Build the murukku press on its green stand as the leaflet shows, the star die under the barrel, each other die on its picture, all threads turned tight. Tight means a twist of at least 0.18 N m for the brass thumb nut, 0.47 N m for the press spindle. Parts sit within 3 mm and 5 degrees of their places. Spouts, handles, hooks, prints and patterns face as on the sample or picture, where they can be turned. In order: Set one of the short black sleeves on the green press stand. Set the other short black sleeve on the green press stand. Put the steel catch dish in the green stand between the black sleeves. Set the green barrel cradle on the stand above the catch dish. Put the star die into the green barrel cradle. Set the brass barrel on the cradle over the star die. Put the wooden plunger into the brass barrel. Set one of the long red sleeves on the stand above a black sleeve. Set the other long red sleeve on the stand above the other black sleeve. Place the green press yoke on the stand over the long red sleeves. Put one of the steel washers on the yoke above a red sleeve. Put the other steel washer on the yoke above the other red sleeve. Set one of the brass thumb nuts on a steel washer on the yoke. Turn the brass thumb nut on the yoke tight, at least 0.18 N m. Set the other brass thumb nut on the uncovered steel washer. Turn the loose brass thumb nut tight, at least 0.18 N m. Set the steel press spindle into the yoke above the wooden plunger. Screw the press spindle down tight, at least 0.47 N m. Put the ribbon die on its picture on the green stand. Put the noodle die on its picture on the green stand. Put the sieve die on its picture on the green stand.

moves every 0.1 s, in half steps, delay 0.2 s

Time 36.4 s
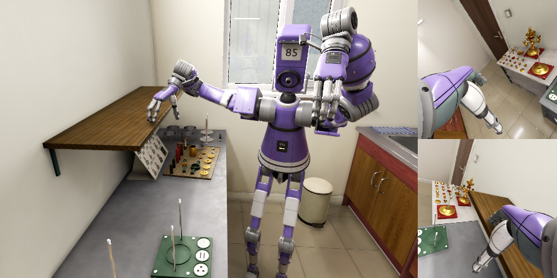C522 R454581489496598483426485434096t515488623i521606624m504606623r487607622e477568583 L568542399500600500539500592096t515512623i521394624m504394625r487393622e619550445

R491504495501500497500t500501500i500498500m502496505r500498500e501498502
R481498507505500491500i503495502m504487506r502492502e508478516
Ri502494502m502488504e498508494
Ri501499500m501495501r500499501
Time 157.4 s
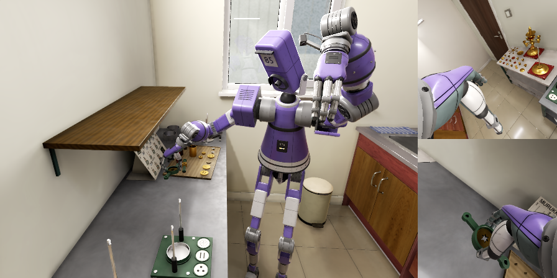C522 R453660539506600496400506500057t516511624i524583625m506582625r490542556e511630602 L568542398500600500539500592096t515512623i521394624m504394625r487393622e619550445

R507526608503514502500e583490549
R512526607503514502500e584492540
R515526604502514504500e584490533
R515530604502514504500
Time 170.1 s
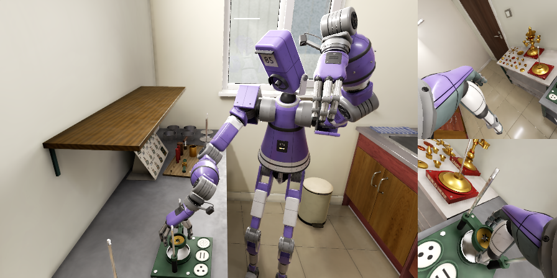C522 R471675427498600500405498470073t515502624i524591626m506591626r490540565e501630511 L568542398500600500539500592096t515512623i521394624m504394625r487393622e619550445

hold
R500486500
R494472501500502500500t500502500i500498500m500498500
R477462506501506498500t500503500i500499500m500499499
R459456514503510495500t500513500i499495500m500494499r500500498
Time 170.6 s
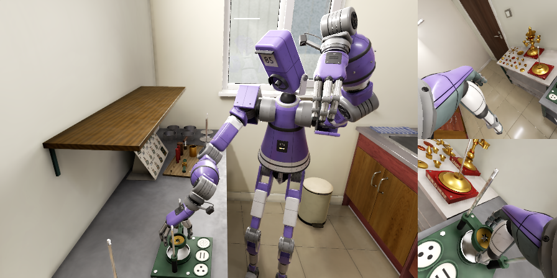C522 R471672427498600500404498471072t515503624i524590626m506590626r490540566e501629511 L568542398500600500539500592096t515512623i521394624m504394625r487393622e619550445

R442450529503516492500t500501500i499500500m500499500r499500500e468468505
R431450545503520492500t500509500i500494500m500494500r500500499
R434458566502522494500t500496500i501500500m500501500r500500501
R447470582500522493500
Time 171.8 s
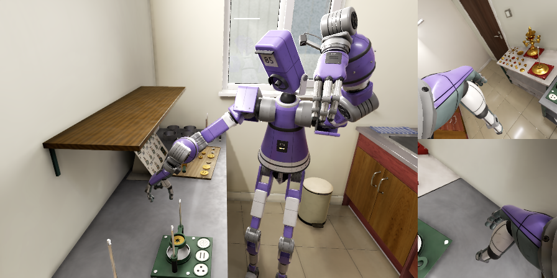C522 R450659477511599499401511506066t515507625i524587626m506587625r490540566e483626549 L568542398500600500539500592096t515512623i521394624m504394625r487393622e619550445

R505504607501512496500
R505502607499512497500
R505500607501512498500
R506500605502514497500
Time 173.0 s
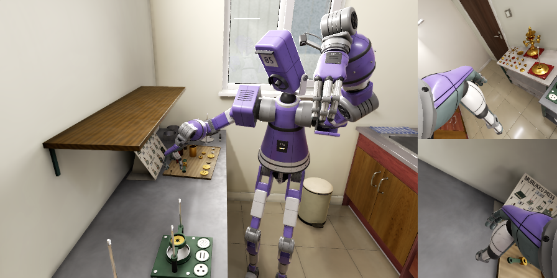C522 R455661548513599495406513532066t515507625i524587626m506587625r490540566e510626606 L568542398500600500539500592096t515512623i521394624m504394625r487393622e619550445

R512502604502512501500
R515502607503514502500
R516502605502514504500
R520504603502512504500
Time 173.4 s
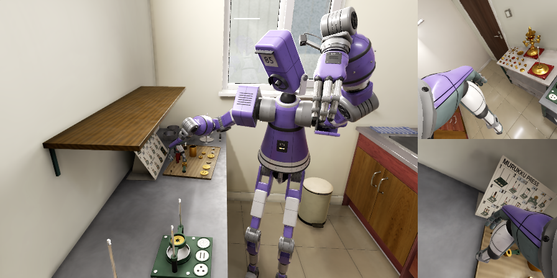C522 R457661571511599495410513541066t515507625i524587626m506587625r490540566e528624615 L568542398500600500539500592096t515512623i521394624m504394625r487393622e619550445

R522508604502512504500
R521508605504514505500e577482518
R522508604504514505500
R522510604504514505500
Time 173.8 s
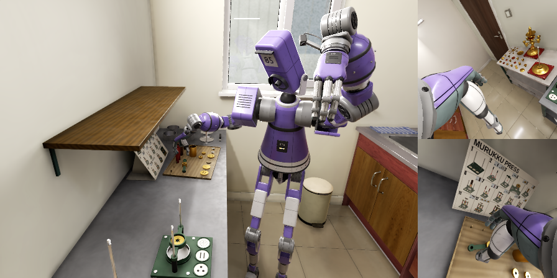C522 R462662594508600495414509550066t515507625i524587626m506587625r490540566e545621620 L568542398500600500539500592096t515512623i521394624m504394625r487393622e619550445

R523512602504514505500
R524512601504512505500
R524512601504512505500
R522514599504514505500
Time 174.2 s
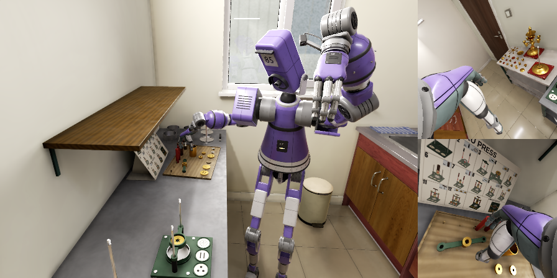C522 R466664614504600497419505558066t515507625i524587626m506587625r490540566e559618621 L568542398500600500539500592096t515512623i521394624m504394625r487393622e619550445

R522518597506514506500
R520518588506512506500
R516518566503508502500
R510514543502506501500
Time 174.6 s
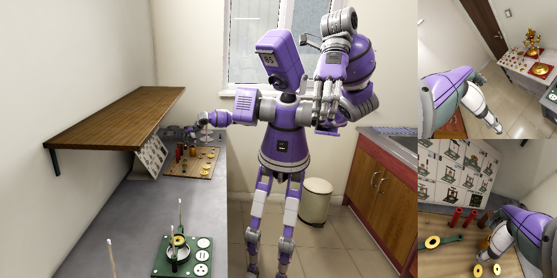C522 R471667636500600500424500566066t515507625i524587626m506587625r490540566e566617620 L568542398500600500539500592096t515512623i521394624m504394625r487393622e619550445

R505508521
hold
R500500500502500501500
R498500499
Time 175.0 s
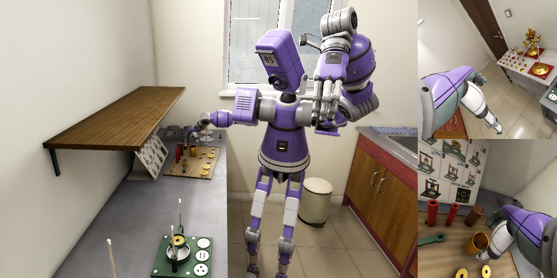C522 R473670644499600501427499568066t515506625i524587626m506587625r490540566e566617620 L568542398500600500539500592096t515512623i521394624m504394625r487393622e619550445

hold
hold
hold
R500514500
R501528498
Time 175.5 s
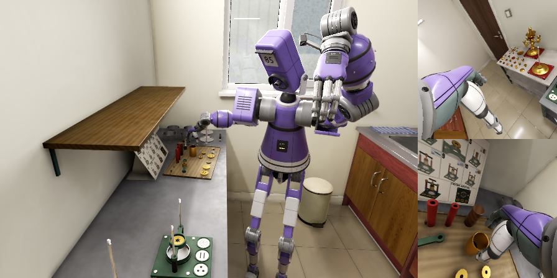C522 R472670644499600501427498568066t515506625i524587626m506587625r490540566e566618620 L568542398500600500539500592096t515512623i521394624m504394625r487393622e619550445

R501536498
R500540500
R500532500
R501524498
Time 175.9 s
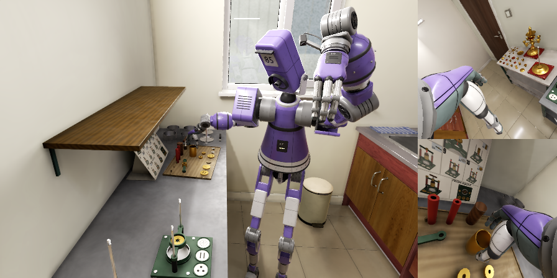C522 R473677644499600501427498568066t515507625i524587626m506587625r490540566e566621618 L568542398500600500539500592096t515512623i521394624m504394625r487393622e619550445

hold
R500504500
hold
Rt500504500i500496500m500495500
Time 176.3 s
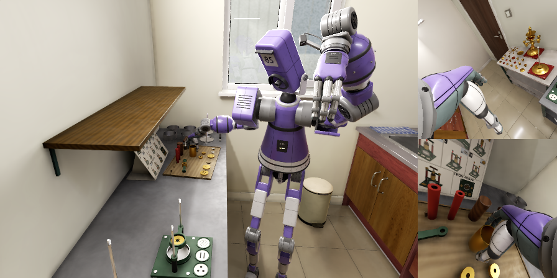C522 R473680644499600501427498568066t515506625i524587626m506587625r490540566e566623617 L568542398500600500539500592096t515512623i521394624m504394625r487393622e619550445

hold
Rt500504500i500496500m500495500
Rt500504500i500496500m500495500
Ri500495500m500495500
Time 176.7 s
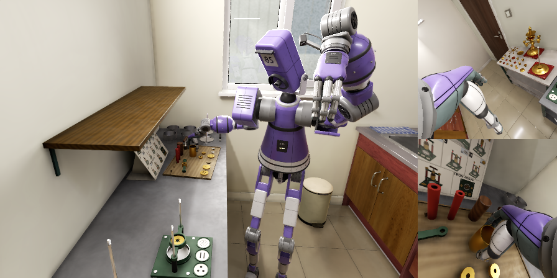C522 R473680644499600501427498568057t515511625i524583626m506582625r490540566e566623617 L568542398500600500539500592096t515512623i521394624m504394625r487393622e619550445

Rt500504500i500495500m500495500
Rt500504500i500495500m500495500
Rt500504500i500495500m500498500
Rt500499500i500494500m500501500
Rt500510499i499495499m500495499r500500499
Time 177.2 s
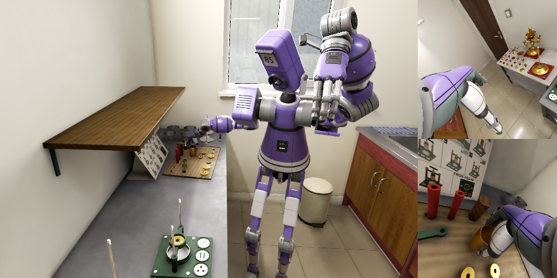C522 R473680644499600501427498568047t515514625i524576626m506576625r490540566e566623617 L568542398500600500539500592096t515512623i521394624m504394625r487393622e619550445

Rt501522496i499491498m500490497r500500497
Rt502531492i498487497m500487496
Rt502529493r500500497
Rt502530493i498484497m499485496r500500497
hold
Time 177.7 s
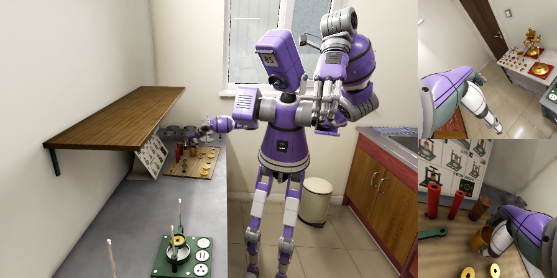C522 R473681644499600501427498568043t515517624i524575625m506575625r490540562e566623617 L568542398500600500539500592096t515512623i521394624m504394625r487393622e619550445

Rm500485496r500500497
hold
R500492500t502530492i499485497r500501497
R498482496
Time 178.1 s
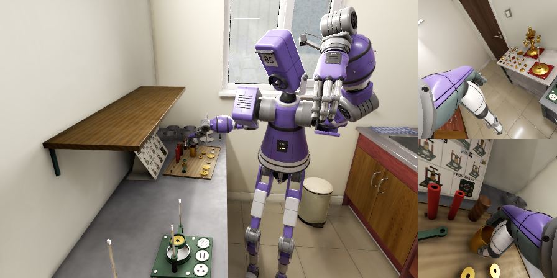C522 R473681644499600501427498568043t515516625i524575626m506575625r490540559e566623617 L568542398500600500539500592096t515512623i521394624m504394625r487393622e619550445

R495474482500496500500
R492472461500492500500t503530492r500501499
R489470437498488499500
R483470414498482499500e494494506
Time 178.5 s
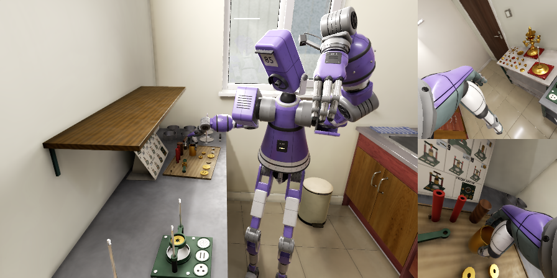C522 R472676639499600501425498566043t515517624i524575626m506575625r490541557e566621617 L568542399500600500539500592096t515512623i521394624m504394625r487393622e619550445

R478474403498480499500r500501499e487498505
R477476398498480499500e481504504
R479478399498480499500e470508502
R479480399498480499500e461510500
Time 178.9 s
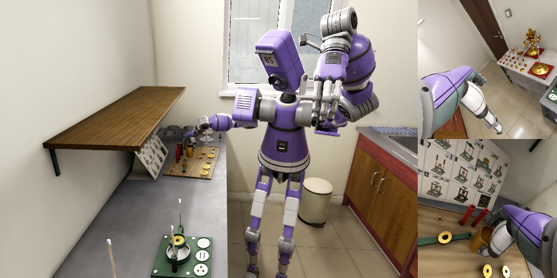C522 R467670619500600500416500555043t515517624i524575626m506575625r490543556e563621618 L568542398500600500539500592096t515512623i521394624m504394625r487393622e619550445

R477484395497480498500e454512500
R477488395497480498500e450512500
R477492398498480499500e442516493
R477496398499480497500
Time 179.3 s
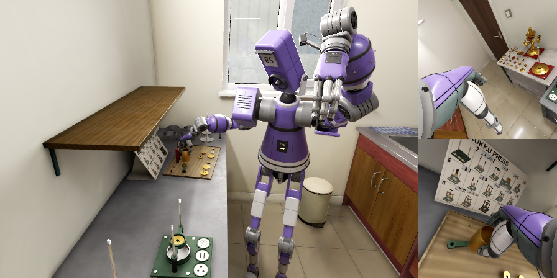C522 R463667596501600499409501542043t516517624i524575626m506575625r490543556e554624618 L568542398500600500539500592096t515512623i521394624m504394625r487393622e619550445

R477500395499480497500
R478504396498482499500
R479504395498482499500
R483502397498482499500
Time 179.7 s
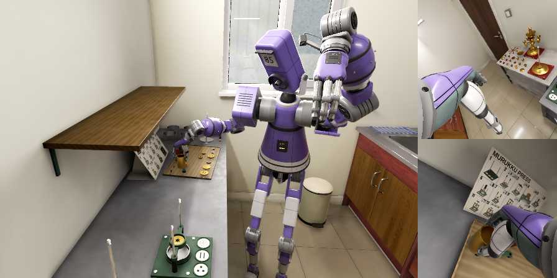C522 R458668573502600499404503528043t516517624i525575626m506575625r490543556e539629614 L568542398500600500539500592096t515512623i521394624m504394625r487393622e619550445

R487498395498482499500e427514468
R491492395499482502500e427510465
R494486395499480502500e427508458
R495482396499480502500e429506452
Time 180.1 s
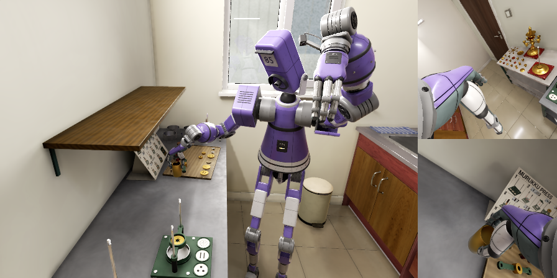C522 R455668550503600499401503514043t516517624i525575626m506575625r490543556e523633606 L568542398500600500539500592096t515512623i521394624m504394625r487393622e619550445

R498480392499482502500e426502445
R498482395500482500500
R498480395500480500500
R502482397497480501500
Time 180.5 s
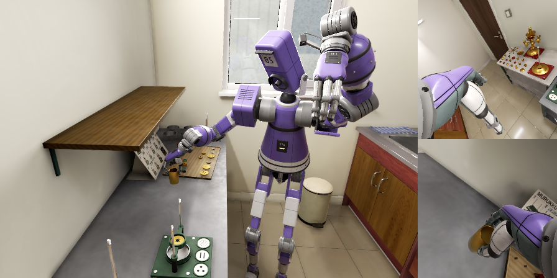C522 R454664524502600500400502498043t516517624i524575626m506575625r490543556e507634595 L568542398500600500539500592096t515512623i521394624m504394625r487393622e619550445

R502482393497480501500
R504482394497480501500
R501480395497480501500
R499480393499480502500
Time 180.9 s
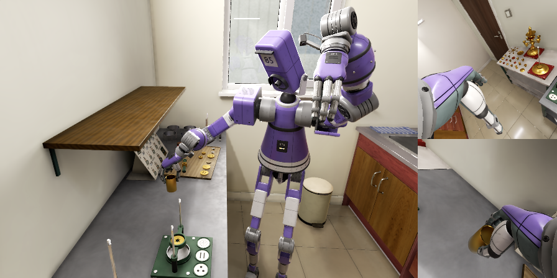C522 R454661504501600499401501485043t516517624i524575626m506575625r490543556e494633579 L568542398500600500539500592096t515512623i521394624m504394625r487393622e619550445

R498476395499480502500
R495472396498482499500
R497470394498482499500
R495470396497482501500
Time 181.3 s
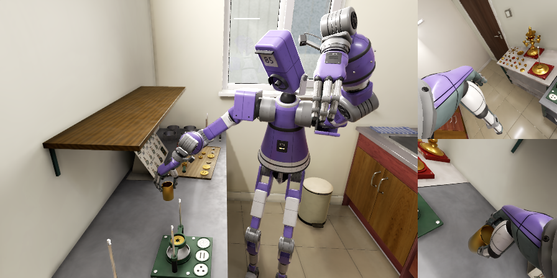C522 R453655478501600500405501470043t516517624i524575626m506575625r490543556e487631559 L568542398500600500539500592096t515512623i521394624m504394625r487393622e619550445

R497470394497482501500
R502472397497482501500
R507474396497480501500
R514478396497478501500
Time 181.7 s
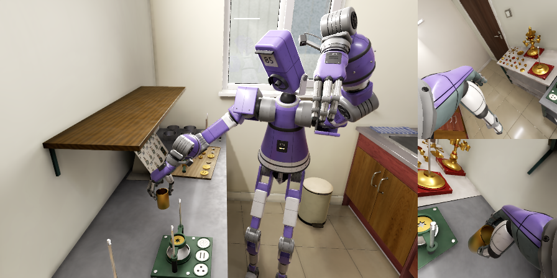C522 R452650458501600500409501459043t516517624i524575626m506575625r490543556e486629538 L568542398500600500539500592096t515512623i521394624m504394625r487393622e619550445

R529488399497476501500
R548500407499476502500
R562516422498476503500
R570528443498478503500
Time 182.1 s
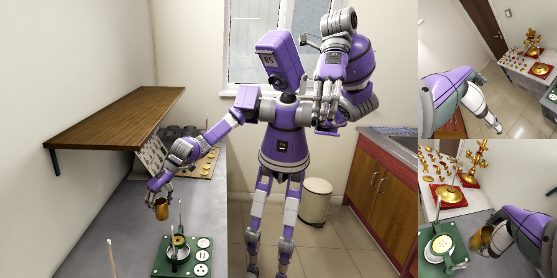C522 R458647437500600500417500444043t516517624i525575626m506575625r490543556e490625520 L568542398500600500539500592096t515512623i521394624m504394625r487393622e619550445

R563534463499482502500e521516487
R542532480498488499500e513514499
R524524492498494499500e508510503
hold
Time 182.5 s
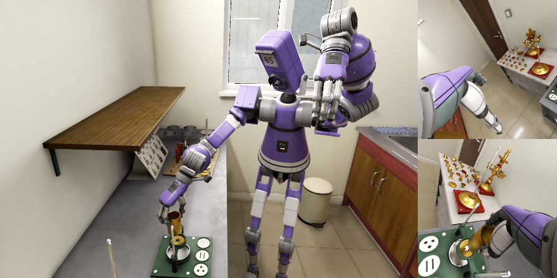C522 R470654428499600499425499433043t516517624i525575626m506575625r490543556e495628517 L568542398500600500539500592096t515512623i521394624m504394625r487393622e619550445

R503500499
hold
hold
R499508502
R497520501
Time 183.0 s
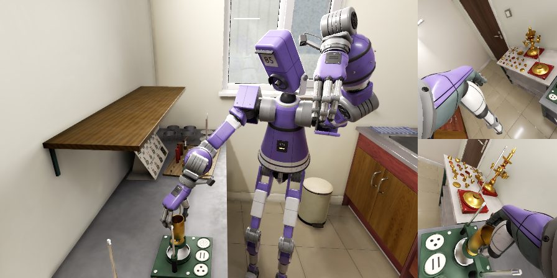C522 R472655427499600499426498433043t516517624i525575626m506575625r490543556e496628517 L568542398500600500539500592096t515512623i521394624m504394625r487393622e619550445

R497522501t504529492i497484496
R500516500
R500512500
R500510500
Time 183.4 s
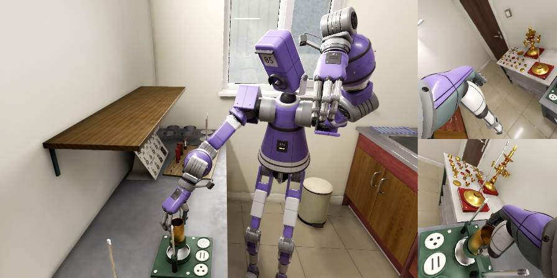C522 R471660427499600499426498433043t517516624i523575625m506574625r490543556e496630518 L568542398500600500539500592096t515512623i521394624m504394625r487393622e619550445

R500508500t501530492
R500508500
R500504500
hold
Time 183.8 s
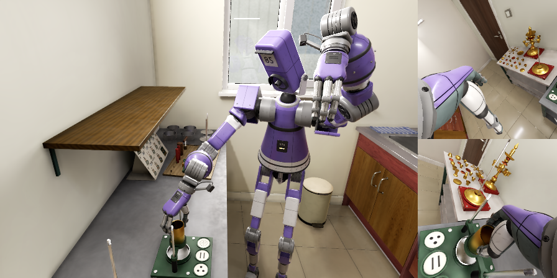C522 R471662427499600499426498433043t518516624i523575625m506574625r490543556e497631518 L568542398500600500539500592096t515512623i521394624m504394625r487393622e619550445

Rt500530492
hold
R500500500t500523496i499488498m500489497
Rt500508499i500496499m500496499
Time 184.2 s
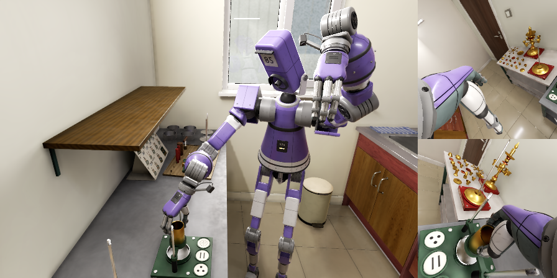C522 R471662427499600499426498433043t517516624i523575625m506574625r490543556e497631518 L568542398500600500539500592096t515512623i521394624m504394625r487393622e619550445

Rt501500500i500501500m500501500
Rt501499500i500502500
Rt501499500i499502500m500502500
Rt500498500i500502500m500502500
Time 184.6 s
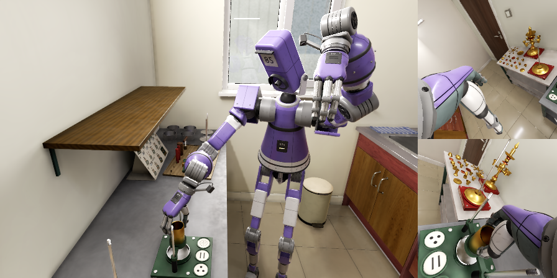C522 R471662427499600499426498433049t517513625i523578625m506577625r490543556e497631518 L568542398500600500539500592096t515512623i521394624m504394625r487393622e619550445

Rt500495500i500505500m500506500r500499502
Rt499495500i500506500m500507500r500499505
Rt498497500r500497506
Ri500502500r500498506
Rt499501500r500499505
